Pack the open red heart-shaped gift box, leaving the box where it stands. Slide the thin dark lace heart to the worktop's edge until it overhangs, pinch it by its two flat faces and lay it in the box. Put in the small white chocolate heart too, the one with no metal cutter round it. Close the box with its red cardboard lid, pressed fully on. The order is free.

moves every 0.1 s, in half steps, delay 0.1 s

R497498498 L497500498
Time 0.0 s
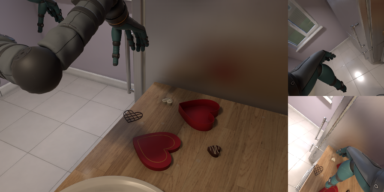C534 R489583430500600500545500590096t515488623i521606624m504606625r487607622l472604602e457553348 L411584498500600500455500410096t515512623i521394624m504394625r487393622l472396602e339549501

hold
Ri501500500r500489501l500498501
Ri502500500m501500500r500458494l502476507
Ri502500500m502500500r502437467l506446496
Rm502500500r503450448l507439468
Rl505462455
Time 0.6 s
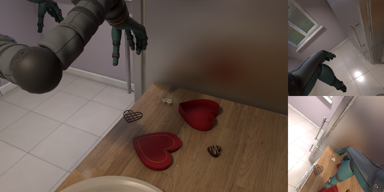C534 R489583430500600500545500590096t515488623i523605624m505606625r488562613l474576609e457553348 L411584498500600500455500410096t515512623i521394624m504394625r487393622l472396602e339549501

Rl501489465
Rl500500486
R497500501r500501495l501500495
Rl501501496
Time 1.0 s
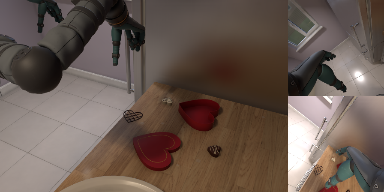C534 R489583430500600500545500590096t515488623i523606624m506606625r490540571l478538563e457553348 L411584497500600500455500411096t515512623i521394624m504394625r487393622l472396602e339549501

R497502501498500499500l500501497
R502506501495502497500r500500499l500501499 L496498500
R504512505493504496500
R507518507490504494500
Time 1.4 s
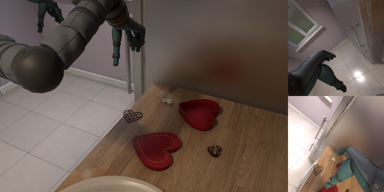C534 R490584431501600498545501589096t515488623i523606624m506606625r490541566l479539560e458553349 L411584497500600500455500411096t515512623i521394624m504394625r487393622l472396602e339549501

R509524508489506491500
R511528512488508490500
R515530514487508487500e524500529
R515534517487508487500e523496531
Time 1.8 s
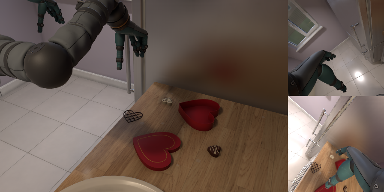C534 R493590433506599490549506587096t515488623i523606624m506606625r490541566l479539560e461553353 L411584498500600500455500411096t515512623i521394624m504394625r487393622l472396602e339549501

R516536520488508485500e525502532
R517540522490510482500e528516534
R515542526493510481500e528522534
R512544526497510482500e525526535
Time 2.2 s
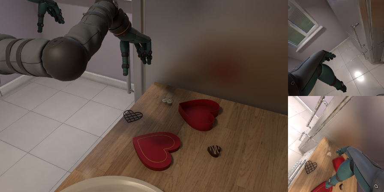C534 R497598437516597480556508582096t515488623i523606624m506606625r490541566l479539560e467554360 L411584498500600500455500411096t515512623i521394624m504394625r487393622l472396602e339549501

R511544528501510479500e524534534
R508544529506510480500e521540534
R505546527510512480500e516546527
R502544523513512482500
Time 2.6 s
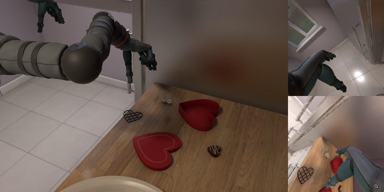C534 R501608443528593478563499578096t515488623i523606624m506606625r490541566l479539560e472561367 L411584498500600500455500411096t515512623i521394624m504394625r487393622l472396602e339549501

R502540520518512483500
R499538516521514482500e501556513
R495536511524514484500e497564505
R496532502525516487500e491562499
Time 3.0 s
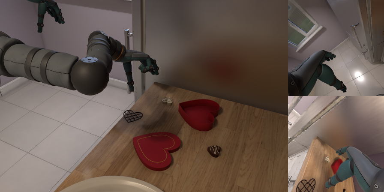C534 R502619449539591488570479568096t515488623i523606624m506606625r490541566l479539560e473574371 L411584498500600500455500411096t515512623i521394624m504394625r487393622l472396602e339549501

R497528493525516487500e486556491
R498524489526516485500e482554487
R496518483527516487500e479548484
R497512479526516488500e477542481
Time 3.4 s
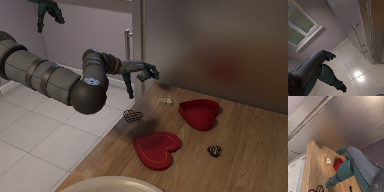C534 R502625449548588501575459552096t515488623i523606624m506606625r490541566l479539560e470585367 L411584498500600500455500411096t515512623i521394624m504394625r487393622l472396602e339549501

R498508473524516489500e476536478
R498502470522516488500e476530478
R498500470520514487500e476526478
R500496469519512488500
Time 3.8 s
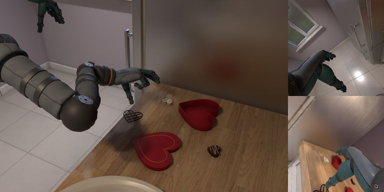C534 R502626444555583509576446536096t515488623i523606624m506606625r490541566l479539560e465590363 L411584498500600500455500411096t515512623i521394624m504394625r487393622l472396602e339549501

R499496471516512489500
R497494475513510491500
R497494479510506492500
R497494482506506494500
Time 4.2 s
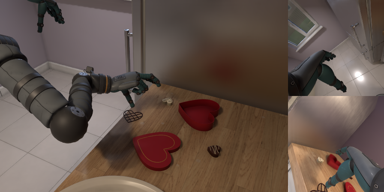C534 R503625438563576515573436521096t515488623i523606624m506606625r490541566l479539560e460594358 L411584498500600500455500411096t515512623i521394624m504394625r487393622l472396602e339549501

R499496487505504496500
R499498494
hold
hold
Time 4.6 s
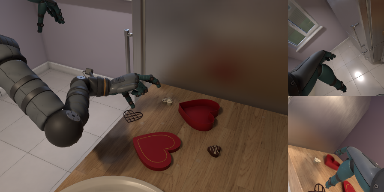C534 R503625436565574516572433518096t515488623i523606624m506606625r490541566l479539560e459594357 L411584498500600500455500411096t515512623i521394624m504394625r487393622l472396602e339549501

hold
R497498498
R495496497
hold
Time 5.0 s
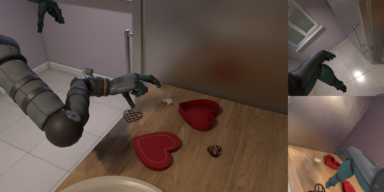C534 R503625436565574516572433518096t515488623i523606624m506606625r490541566l479539560e459594357 L411584498500600500455500411096t515512623i521394624m504394625r487393622l472396602e339549501

hold
hold
R497516498
R495532497
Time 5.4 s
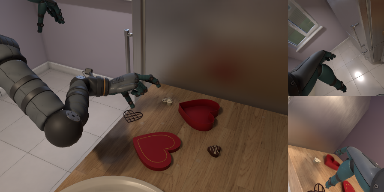C534 R503625436565574516572433518096t515488623i523606624m506606625r490541566l479539560e459594357 L411584498500600500455500411096t515512623i521394624m504394625r487393622l472396602e339549501

R497532498
R497528498
R497522498
R496514500
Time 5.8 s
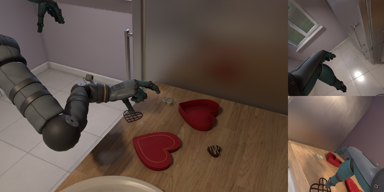C534 R503632435565574516572433518096t515488623i523606624m506606625r490541566l479539560e457598357 L411584498500600500455500411096t515512623i521394624m504394625r487393622l472396602e339549501

R488506504
R481504507e501512510
R481502507t501497499
R482502505
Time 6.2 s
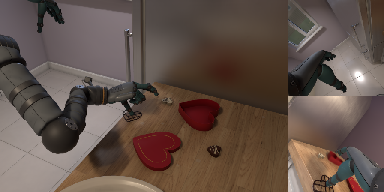C534 R501633436565574516572433518096t514491624i523606624m506606625r490541566l479539560e456600358 L411584498500600500455500411096t515512623i521394624m504394625r487393622l472396602e339549501

Rt501495499
hold
R497502498t501495498
Rt501494498 L498500499
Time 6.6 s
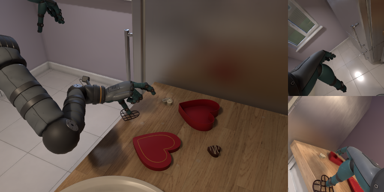C534 R499633437565574516572433518096t515490624i523606624m506606625r490541566l479539560e456602359 L411584498500600500455500411096t515512623i521394624m504394625r487393622l472396602e339549501

hold
hold
hold
hold
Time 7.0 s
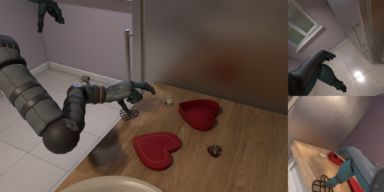C534 R499633438565574516572433518096t516488623i523606624m506606625r490541566l479539560e456602359 L411584498500600500455500411096t515512623i521394624m504394625r487393622l472396602e339549501

hold
hold
Rt501495498
Rt502495498
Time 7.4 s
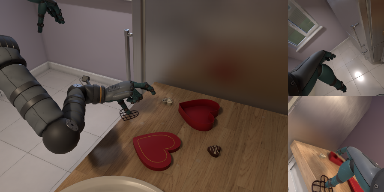C534 R499633438565574516572433518096t516488623i523606624m506606625r490541566l479539560e456602359 L411584498500600500455500411096t515512623i521394624m504394625r487393622l472396602e339549501

hold
Rt500497498
hold
Rt498498499
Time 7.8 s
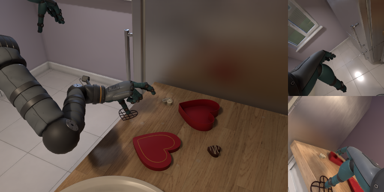C534 R499633438565574516572433518096t517486622i523606624m506606625r490541566l479539560e456602359 L411584498500600500455500411096t515512623i521394624m504394625r487393622l472396602e339549501

Rt498499499
Rt499505502i500495501m500498500
R498496496t499512503i500490501m500493500
R498488496499502497500t499516503i501486501m500488500
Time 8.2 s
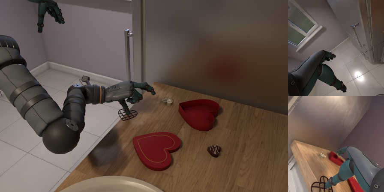C534 R499633437565575516572433518096t516489623i523602625m506605625r490541566l479539560e456601359 L411584498500600500455500411096t515512623i521394624m504394625r487393622l472396602e339549501

R486484500502502489500i501488500m500488500
R468486501505504482500t500508500i500489500m500488500
R448494500505506473500t500505500i500489500m500488500
R432502499505508465500t500506500i500488500m500488500
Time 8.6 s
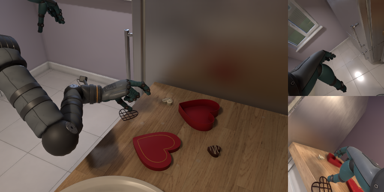C534 R496631437570569516568428515071t515504625i524588626m506592625r490541566l479539560e454605359 L411584498499600500455500411096t515512623i521394624m504394625r487393622l472396602e339549501

R427510499506510464500t500509500i500489500m500488500e450562527
R429518500506508464500t500509500i500488500m500488500
R442540499507508462500t500509500i500489500m500488500e432556526
R453564496507508462500t500510500i500494500m500489500e420556530
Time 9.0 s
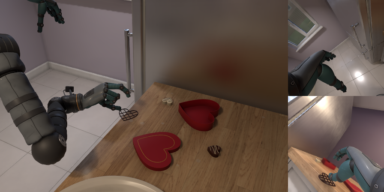C534 R480633438589544513544410507043t515514625i524571626m506574625r490541566l479539560e438621366 L411584498500600500455500411096t515512623i521394624m504394625r487393622l472396602e339549501

R463564495505506470500t500511500i500496500m500495500e429544531
R473550497502504478500t500502499i500497499e444530529
R488530497t501510497i499493498m500494498r500500498l500500498e467518519
R495510497t500504500i499500500m500499500r500499500l500500499
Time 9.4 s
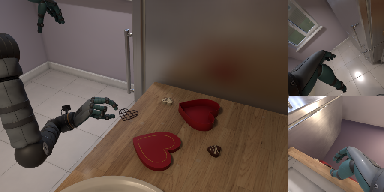C534 R473645437596525510524403503028t515523624i524565625m506567625r490540566l479539560e426628371 L411584498500600500455500410096t515512623i521394624m504394625r487393622l472396602e339549501

R499500497500500500500t500507499i500499500m500498499r500500499
Rt501512497i500495499m500495498r500500498l500500498
Rt500499500i501501500m500501500r500500501l500500501
R511500502t499496502i500504501r500500501
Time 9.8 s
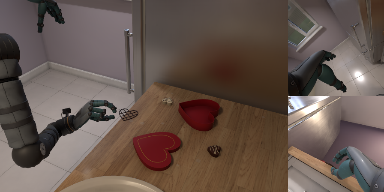C534 R473646437597524510524403502011t516534622i523560624m506561623r490540564l479539558e426628371 L411584498500600500455500411096t515512623i521394624m504394625r487393622l472396602e339549501

R526500504t499494502m500504502
R533498507
R533498507
R521498504
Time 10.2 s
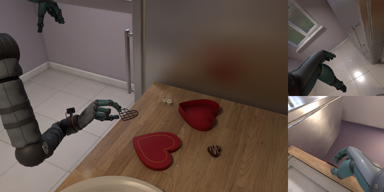C534 R478646438597524510524403503022t515529624i523565625m506565625r490540566l479539560e428628372 L411584498500600500455500411096t515512623i521394624m504394625r487393622l472396602e339549501

hold
hold
Rt500501500i500498500m500498500
Rt500505500i500495500m500495500
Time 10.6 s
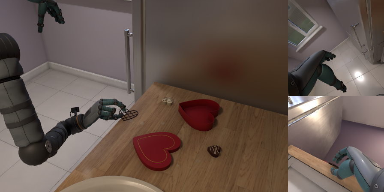C534 R481646439597524510524403502022t515529624i523565626m506565625r490540566l479539560e429628373 L411584498500600500455500411096t515512623i521394624m504394625r487393622l472396602e339549501

R498500499i500495500m500495500
Ri500494500m500495500
Rt500504500i500494500m500495500
Ri500494500m500495500
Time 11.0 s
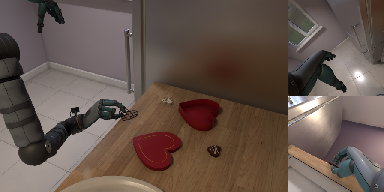C534 R481646439597524510524403503012t515533624i523560626m506560626r490540566l479539560e429628373 L411584498500600500455500411096t515512623i521394624m504394625r487393622l472396602e339549501

Rt500504501i500494500m500494500
Rt500504500i500494499m500494499
Rt500505500m500495500
Rt500502499i500499499m500499499
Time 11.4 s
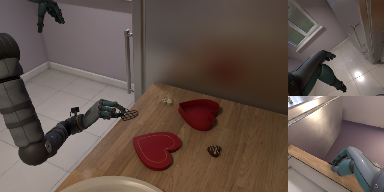C534 R481646439597524510524403503000t515537625i524552625m506553626r490540566l479539560e429628373 L411584498500600500455500411096t515512623i521394624m504394625r487393622l472396602e339549501

Rt500507498i499498499m500497498r500500499l500500499
Rt501510497i499497499m500495497r500500497l501500497
hold
R498498499i499496499r500500497l501501497
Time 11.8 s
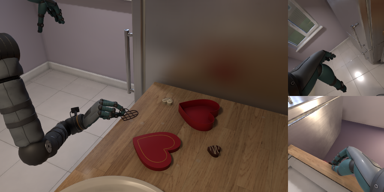C534 R481646439597524510524403503000t515539625i523551625m507553626r490540564l479539558e429628373 L411584498500600500455500411096t515512623i521394624m504394625r487393622l472396602e339549501

R497486498r500500497l501500498
R495468497499500502500r500500497l500500498
R497448498499496509500r500500497l500500498
R506432499497494519500
